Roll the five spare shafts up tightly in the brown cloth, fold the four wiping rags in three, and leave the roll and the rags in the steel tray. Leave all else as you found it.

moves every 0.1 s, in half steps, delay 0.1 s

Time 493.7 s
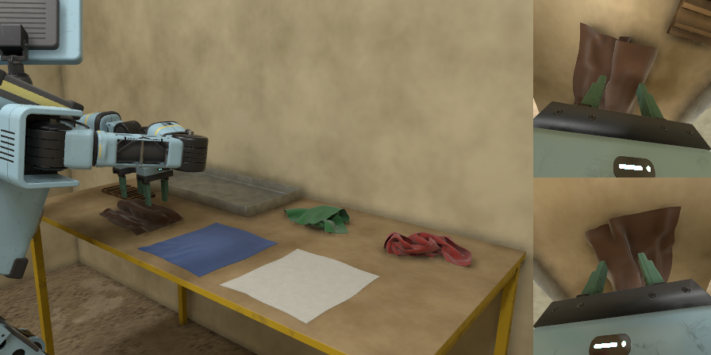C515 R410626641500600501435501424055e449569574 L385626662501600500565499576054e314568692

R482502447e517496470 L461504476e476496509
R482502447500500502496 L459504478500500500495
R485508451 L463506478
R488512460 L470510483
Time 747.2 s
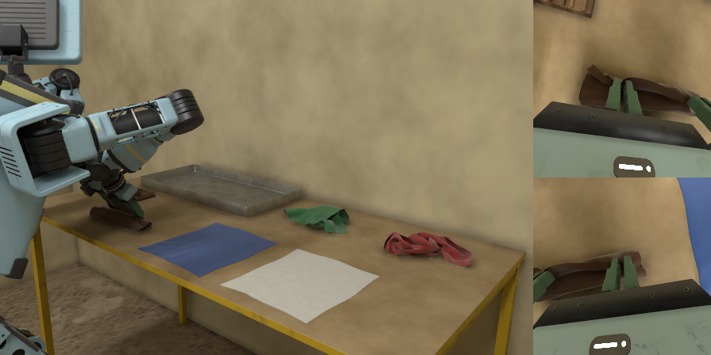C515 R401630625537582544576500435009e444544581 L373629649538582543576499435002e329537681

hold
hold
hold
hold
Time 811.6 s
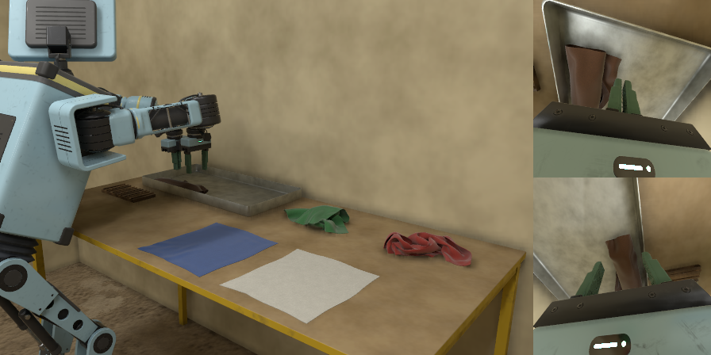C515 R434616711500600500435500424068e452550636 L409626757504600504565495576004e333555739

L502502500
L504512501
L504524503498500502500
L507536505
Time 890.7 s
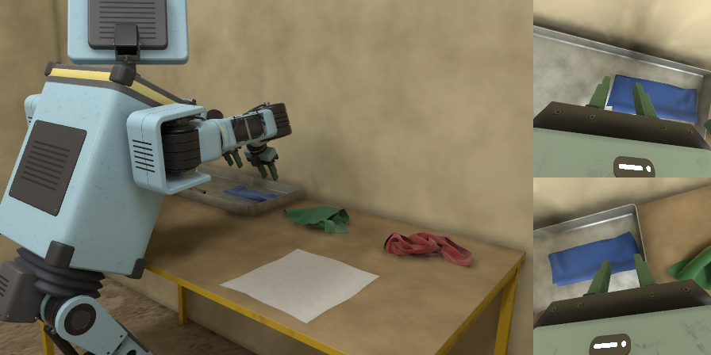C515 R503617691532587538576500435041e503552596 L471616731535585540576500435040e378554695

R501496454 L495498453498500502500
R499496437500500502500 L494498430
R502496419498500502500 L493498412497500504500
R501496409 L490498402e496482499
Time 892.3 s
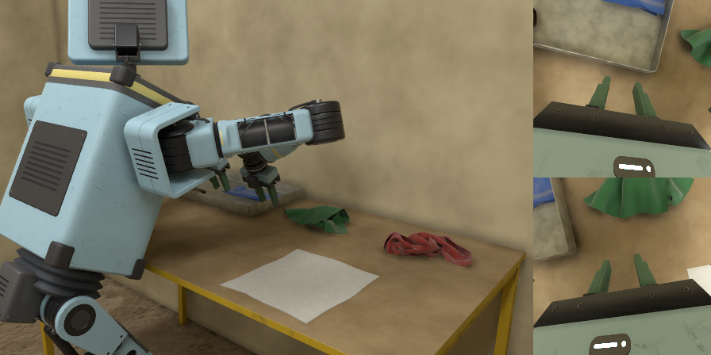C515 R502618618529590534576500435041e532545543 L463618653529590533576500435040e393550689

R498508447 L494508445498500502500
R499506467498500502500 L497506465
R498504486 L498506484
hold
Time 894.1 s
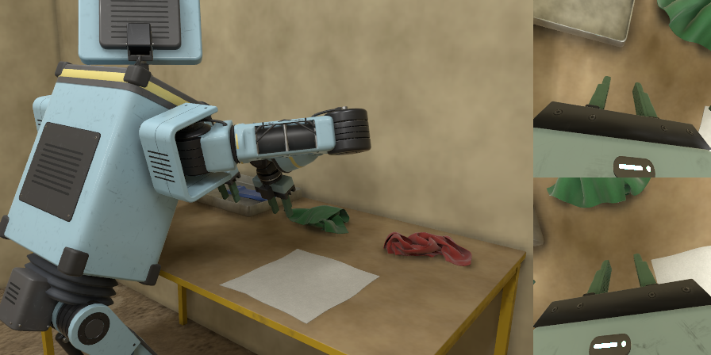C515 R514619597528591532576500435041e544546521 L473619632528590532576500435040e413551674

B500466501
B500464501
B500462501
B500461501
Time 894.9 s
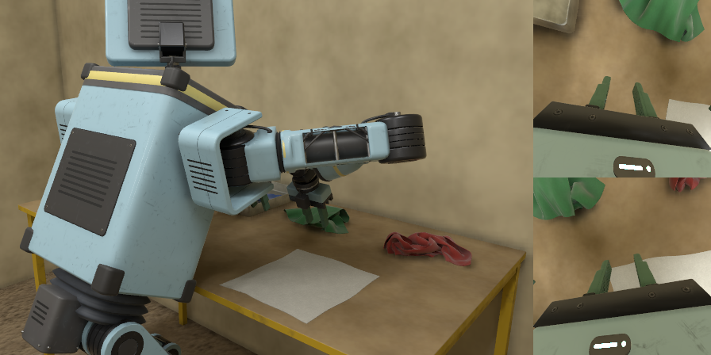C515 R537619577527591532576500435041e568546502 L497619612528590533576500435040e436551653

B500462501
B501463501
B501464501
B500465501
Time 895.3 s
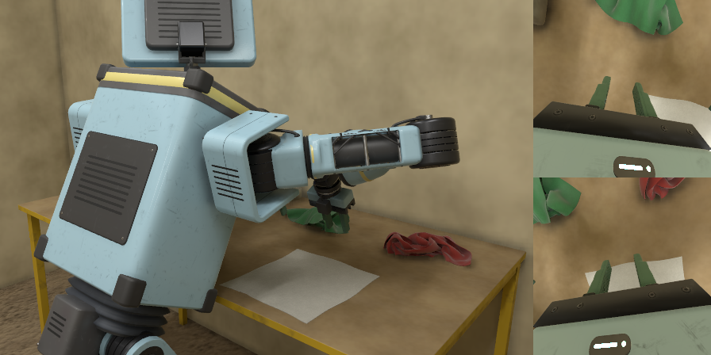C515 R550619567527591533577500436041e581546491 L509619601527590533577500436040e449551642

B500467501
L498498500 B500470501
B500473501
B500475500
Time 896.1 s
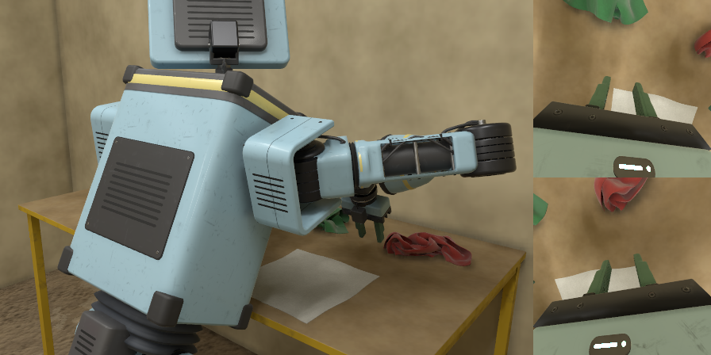C515 R568619552527591533577500436041e600546476 L527619586527590533577500436040e466551627

B500491500
B500495500
hold
hold
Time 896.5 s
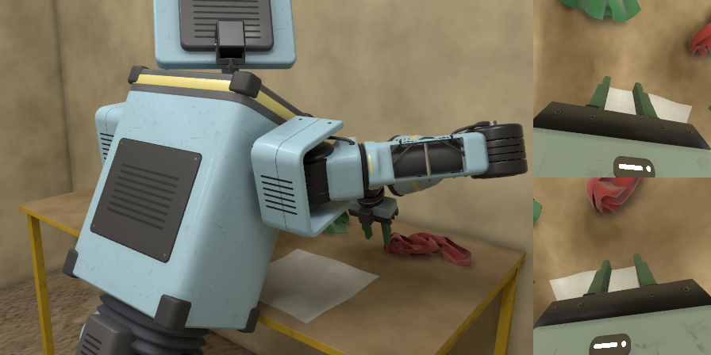C515 R571619549527591533577500436041e603546474 L530619583527590533577500436040e469551624

R494512499 L496512497
R493526495 L495526493
R490544488500502500500 L494544489500502500500
R486554488 L490554486
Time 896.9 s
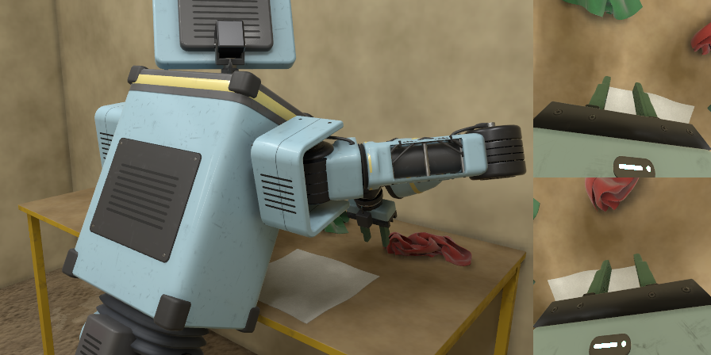C515 R570622549527591533577500436041e603548475 L530622583527590533577500436040e470552624

R482558487 L488558486500502500500
R482554487500502500500 L490556488
R487544490 L493546491
R493532493 L495532493500502500500
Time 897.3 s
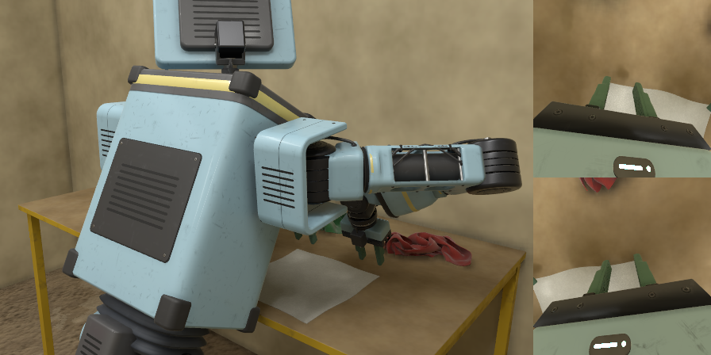C515 R566634547528591532576500435041e603556478 L528634580528590532576500435040e471560623

R496524497 L496522497
R500518500 L498516500
R502512500 L500512500
R500508500 L502508500
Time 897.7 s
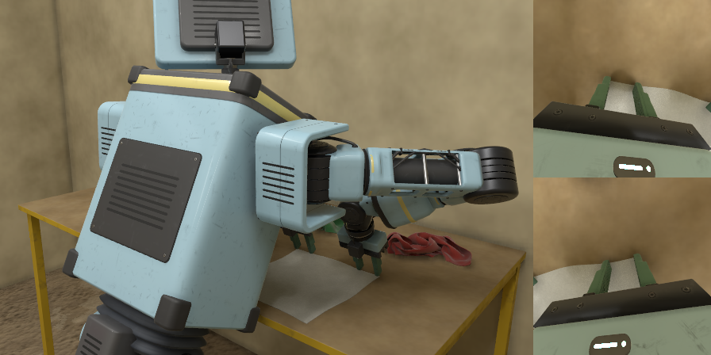C515 R566639546528590532576500435041e603559480 L527639579528590532575500434040e472564623

hold
hold
R500504498498500502497 L500506500498500502497
hold
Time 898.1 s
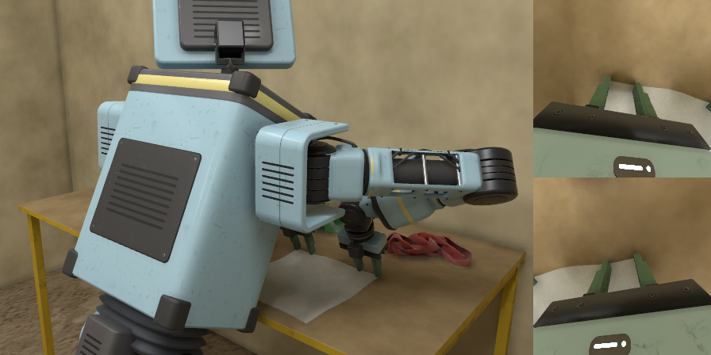C515 R566640546528590532576500435041e603560480 L527640579528590532576500434040e472564622

R500504500
R500504500500500500500 L500504500500500500500
R500504500500500500494 L500504502500500500495
hold
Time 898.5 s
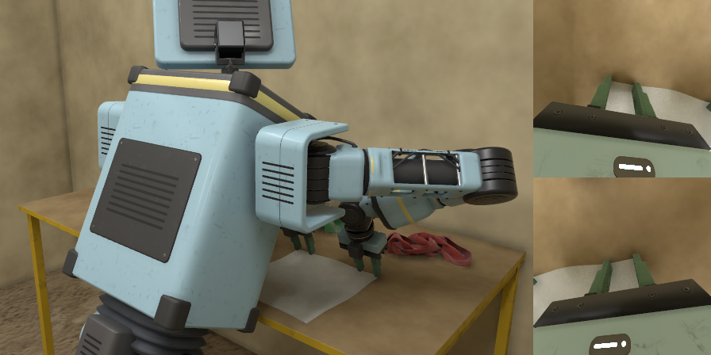C515 R566640546528590532576500435033e603560480 L527640579528591532575500434033e472564622

hold
hold
R500504498500500500496 L500506502500500500495
hold
hold
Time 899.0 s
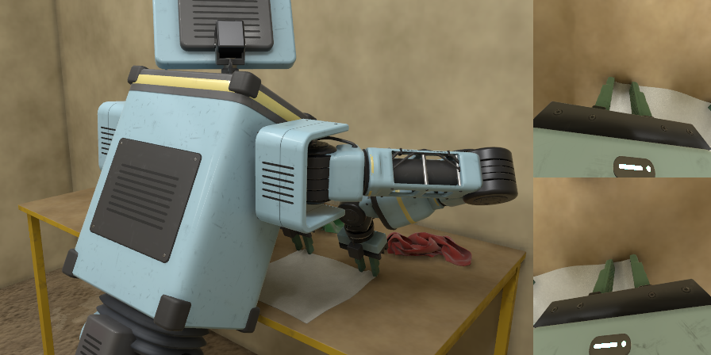C515 R566640546528590532576500435029e603560480 L527640579528590532575500434028e472564623

hold
R500504498498500502495 L500504500500500502496
hold
hold
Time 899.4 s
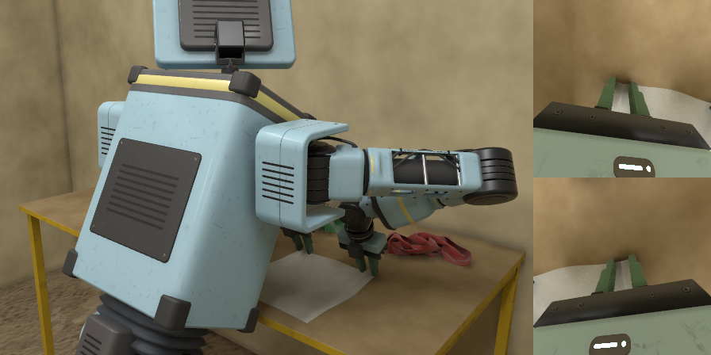C515 R566640546528591532576500435024e603560480 L527640579528591532575500434025e472564622

hold
R502504500500500500496 L500506502500498500494
hold
hold
hold
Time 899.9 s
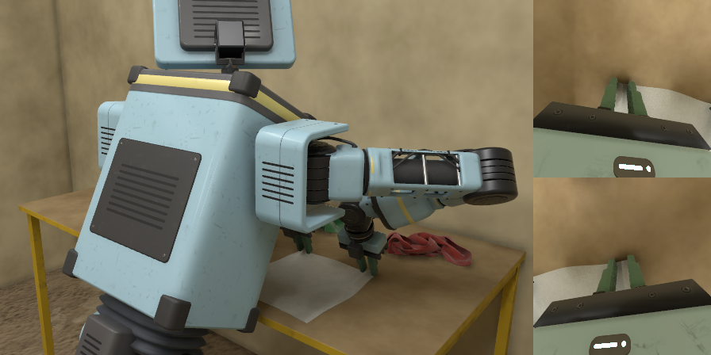C515 R566640546528590533576500435020e603560480 L527640579528590532576500435019e472564622

R502504498498500500494 L500504502500500500496
hold
R502504498 L498506502500500502500
hold
R502504498500502500495 L497506504500500502494
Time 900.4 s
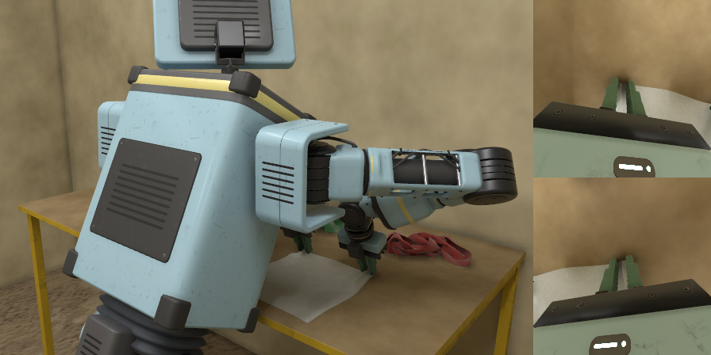C515 R565640546528591532576500435015e603560480 L527640579528590532576499435016e472564622

Re499496504
R505504495498500500500
hold
hold
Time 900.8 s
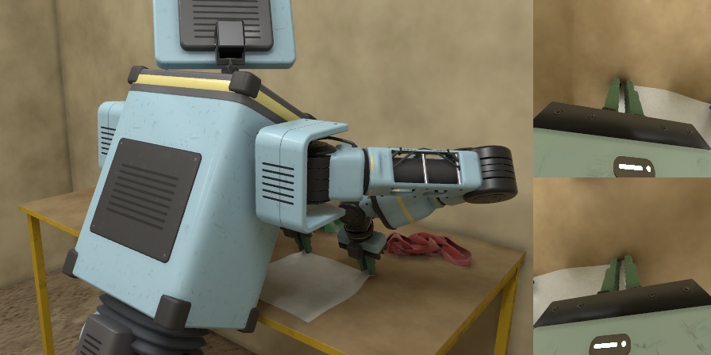C515 R565640546527590533576501435011e603559480 L527640579529591531575499434011e472564622

R505504497498502500497 L497506504502500502497
R505504497498502498497
R507504495496502497500
hold
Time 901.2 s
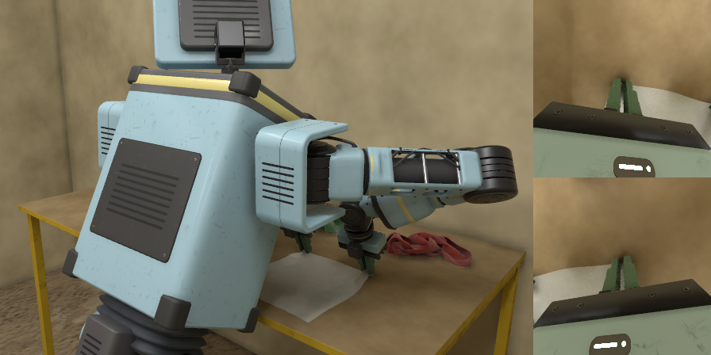C515 R565640546527590533576501435008e603559480 L528640579529590531575499434007e472565622

R507504495498502500497 L495506507502498502497
hold
R509504493496502497500 L493504509501498504504
hold
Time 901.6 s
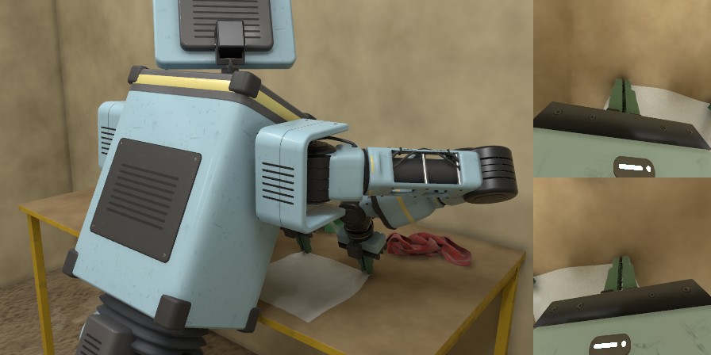C515 R565640547526590534576502435004e603559480 L528640578529590531575498434003e472565622

hold
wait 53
R507504495 L495504507
R507502495
R505500497 L495500505
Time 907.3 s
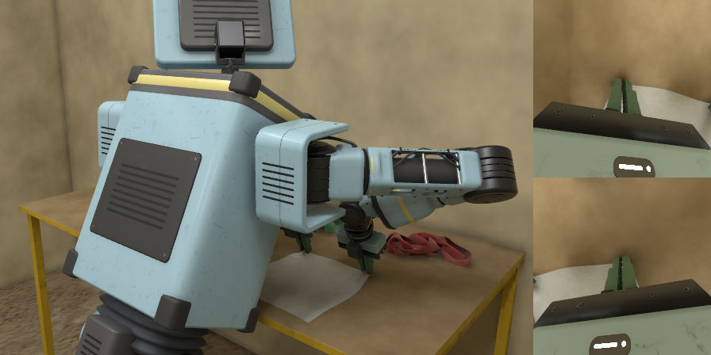C515 R565640547526591533576502435004e603559480 L528640578529591531575498434005e472565622

R504496499 L497496504
R502490502 L500490502
R499482504 L500482502504500501500
R499470506501500496500 L500470502
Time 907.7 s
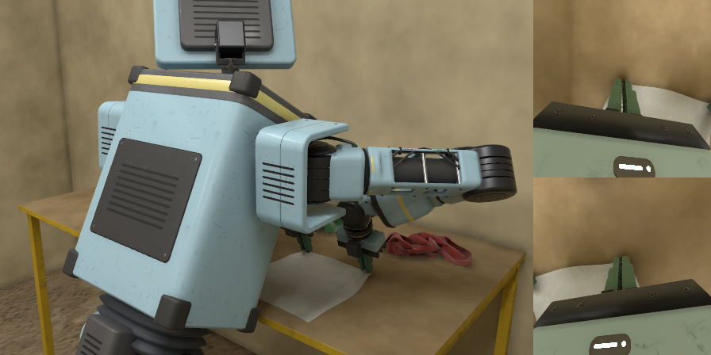C515 R564639547527591533576501435003e603559482 L528639578528591531576499435004e473564622

R499456508 L501456504504500501495
R499444510501500496500 L503444507504498499500
R498436512503500496500 L503434508e495452503
R498426514505500497500 L503424510505500497500
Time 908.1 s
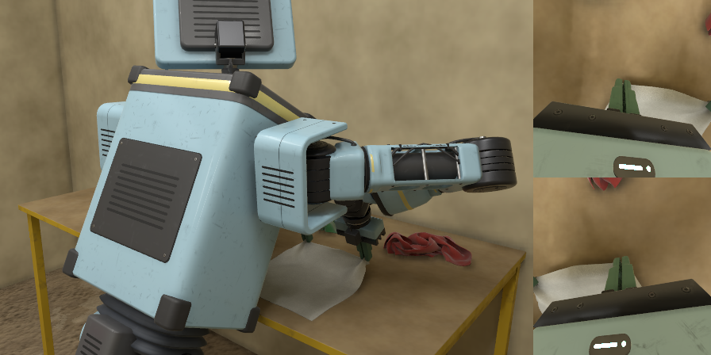C515 R564630549528590533576500435003e603554482 L529630579529590533576500435002e472559622

R500418514505500497500 L502418512
R502416514505500495500 L500418514505500497500
R502418514e492448499 L500416516505500497500e488472502
R502418516503500496500e490446499 L500416516505500497500e481446503
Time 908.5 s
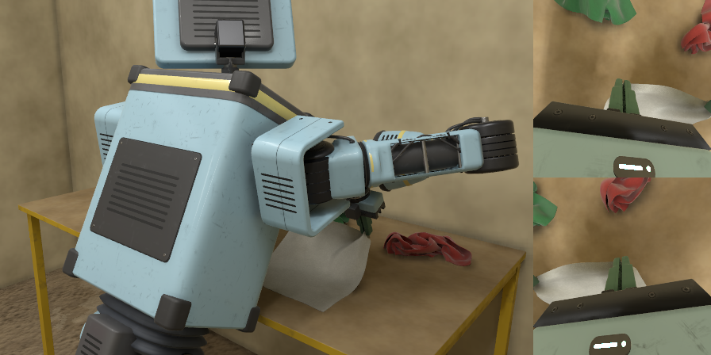C515 R564613552531588537576500435003e602545481 L529613581531588536576500435002e470547624

R501416520505500497500e488452498 L499416520505500497500
R501416522505500497500e488456500 L501414520505500497500
R501420520505500497500e486456500 L499420520503500496500
R501418522505500495500 L501418522503500496500
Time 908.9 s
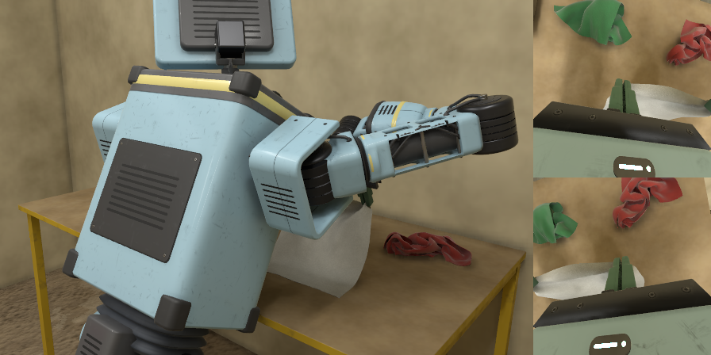C515 R564595556533586539576500435003e600534481 L529595585533586539576500435002e464536625

R500418524 L500418524505500497500
R500420524503500496500 L500420526505500497500
R502420527505502497500 L502420527505500497500
R504424529505502497500 L504424529
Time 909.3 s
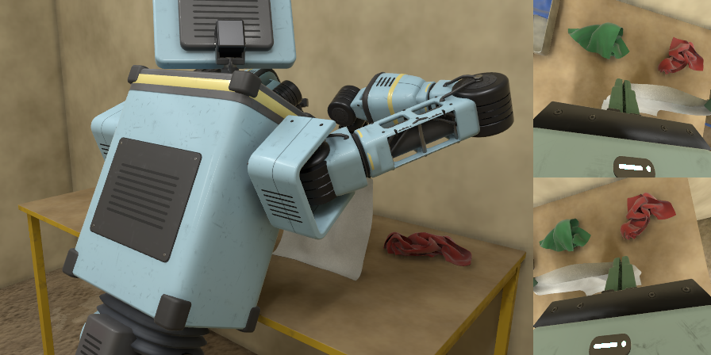C515 R564577560536584541576500435003e597525481 L529577590536584541576500434002e458528625

R507428533e482466510 L505428533502500498500
R509434538502500498500 L509434538503500496500
R510440540e491486523 L510438542
R516450545e497502532 L513450546
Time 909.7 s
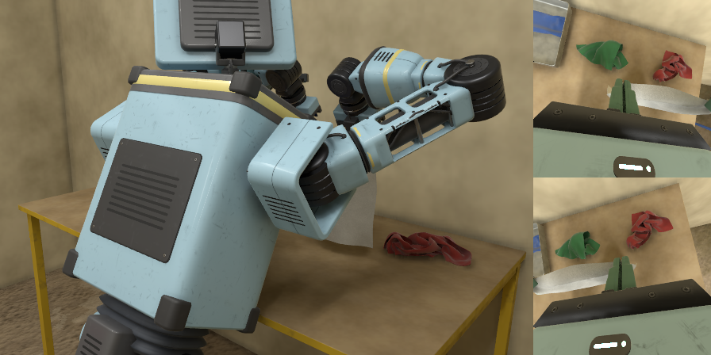C515 R565560569537582543576500434003e593518485 L530560598538582543576500434002e451521625

R521462550e495502536 L519460549
R524472554500500498500 L522472556
R526476556 L524476558
R530486559 L528488561
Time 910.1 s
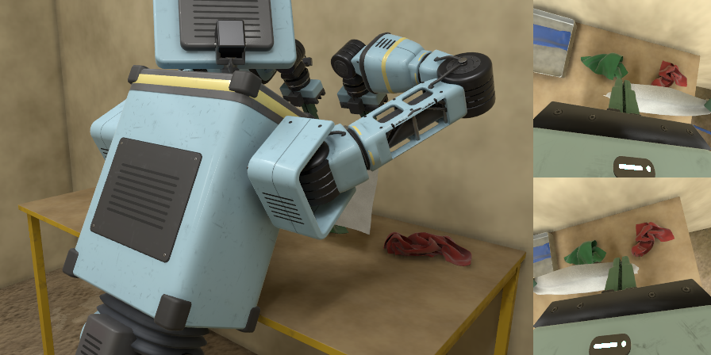C515 R569552579537582543576500435003e591518493 L534552609537582543576500434002e450521626

R531492561 L530494561e500504502
R533498561 L531498563
R535500562 L533498563
R535502562 L533500563
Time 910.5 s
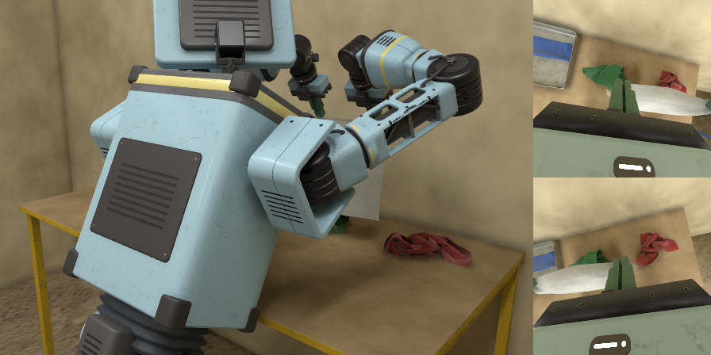C515 R575550591537582543576500435003e590519499 L540550621537582543576500434002e450522626

R535502562e484504540 L533502563
R534500558e482502538 L530502559
R529498551e483502536 L527500552
R524500542 L522500544
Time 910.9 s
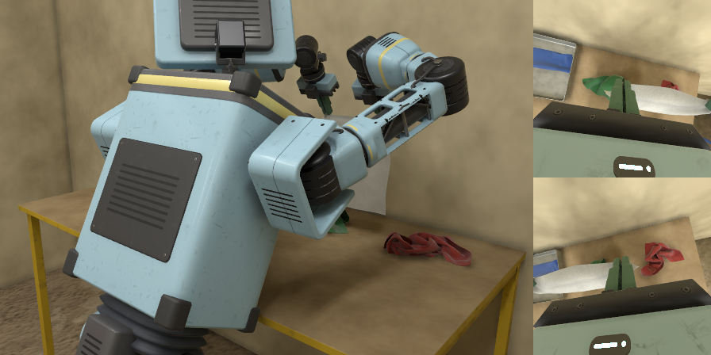C515 R582550604537582543576500435003e587520508 L547550634538582542575499434002e454525626

R521500533 L517502535
R515500522 L511502524
R510500514 L506500515
R505500505 L503500508
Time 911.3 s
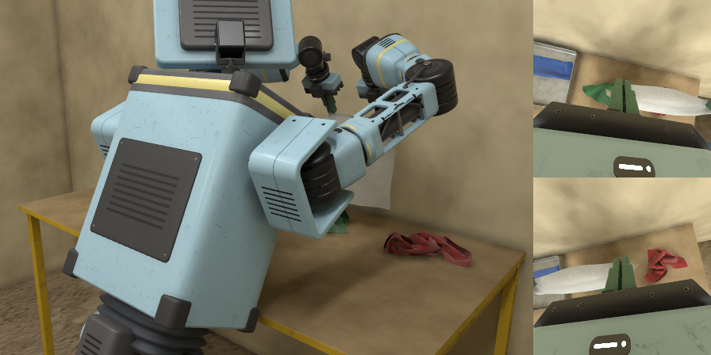C515 R586550612537582543576500435003e584521514 L551550641538582542575499434002e457526625

hold
R502500498
L498500500
hold
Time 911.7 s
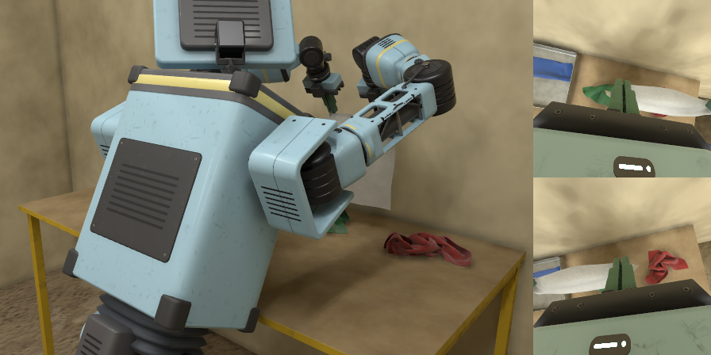C515 R586550613537582544576500435003e584521515 L552550642538582543575499434002e457527625

hold
hold
hold
hold
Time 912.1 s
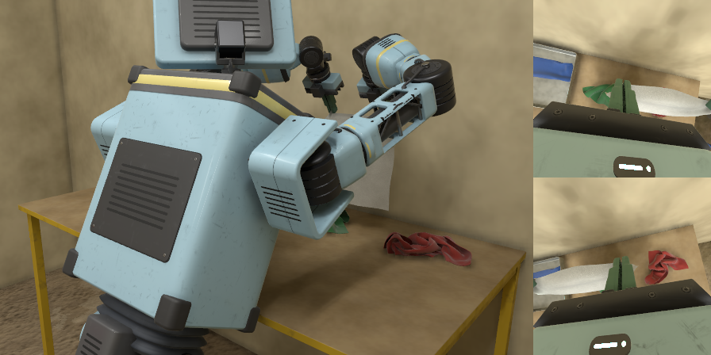C515 R586550613537582544576500435003e584521515 L552550642538582543575499434002e457527625

hold
hold
hold
hold
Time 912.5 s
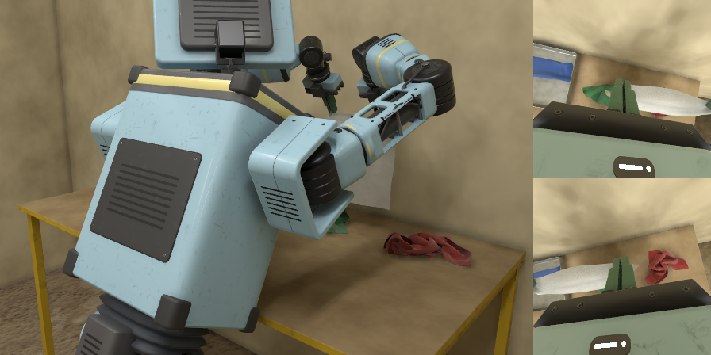C515 R586550613537582544576500435003e584521515 L552550642538582543575499434002e457527625

hold
hold
hold
hold
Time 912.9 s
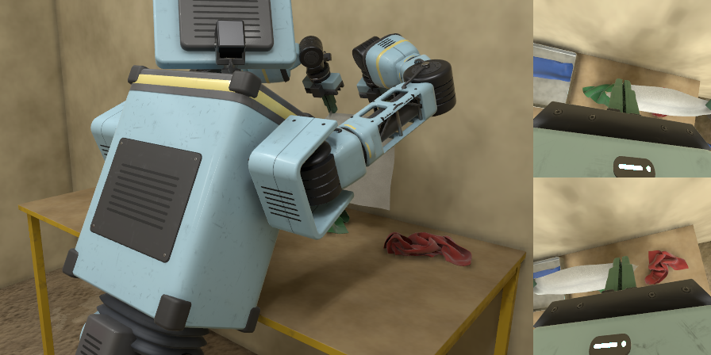C515 R586550613537582544576500435003e584521515 L552550642538582543575499434002e457527625

hold
hold
hold
hold
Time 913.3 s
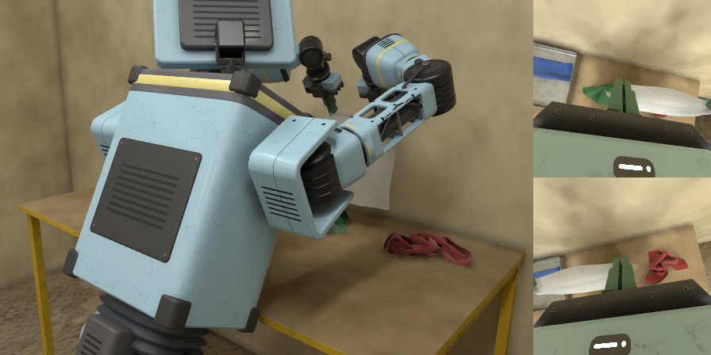C515 R586550613537582544576500435003e584521515 L552550642538582543575499434002e457527625

hold
hold
hold
hold
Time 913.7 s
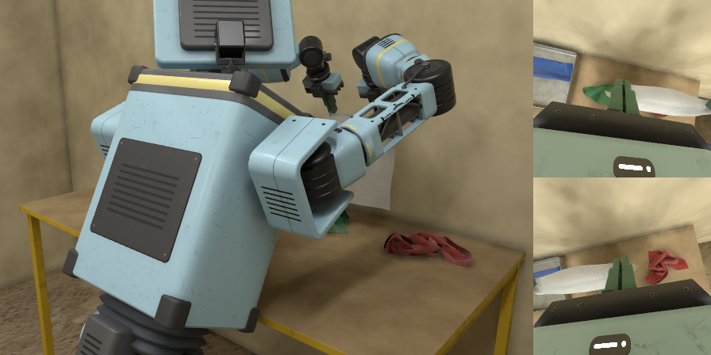C515 R586550613537582544576500435003e584521515 L552550642538582543575499434002e457527625

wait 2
B500502500
B500504500
B500507500
B500509500
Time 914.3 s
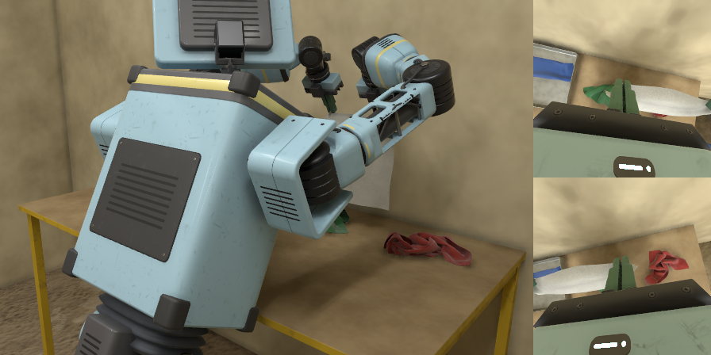C515 R586550614537582544576500435003e583521515 L551550643538582543575499434002e457527626

B500512500
B500514500
B501516499
B501517499
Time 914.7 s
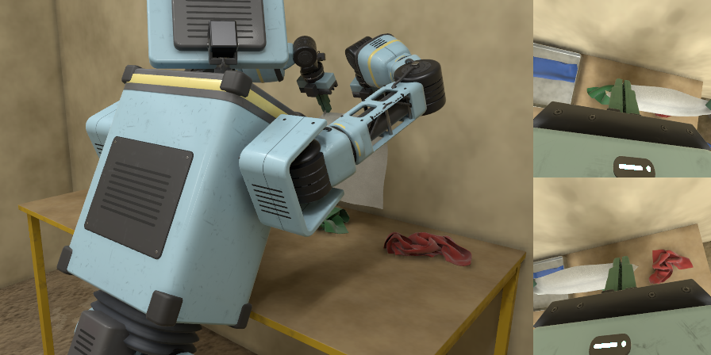C515 R581550617537582544576500435003e579521518 L547550646538582543575499434002e453527629

B500520500
B500522500
B501524500
B501526499
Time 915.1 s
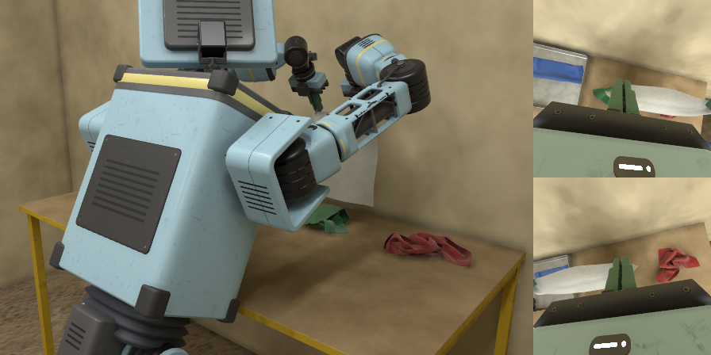C515 R575550623537582544576500435003e573521524 L540550652538582543575499434002e447527634

B500528499
B500529499
B501531500
B501532500
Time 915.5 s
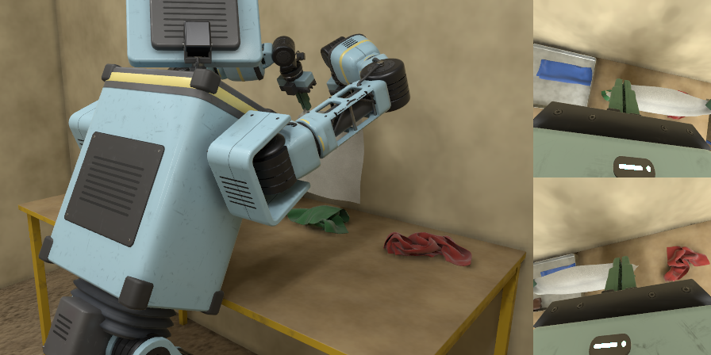C515 R566550630537582544576500435003e564521531 L532550660538582543575499434002e438527642

B501534499
B501535499
B500536499
R500500498 B500537500
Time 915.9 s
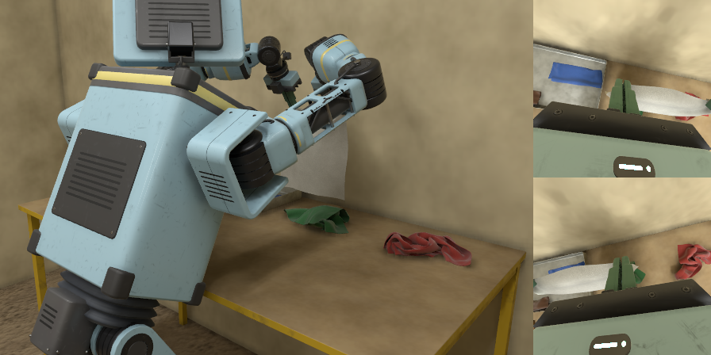C515 R555550640537582543576500434003e553521541 L521550670538582542575499434002e428527652

B501538500
B501539499
B501540499
B501540499
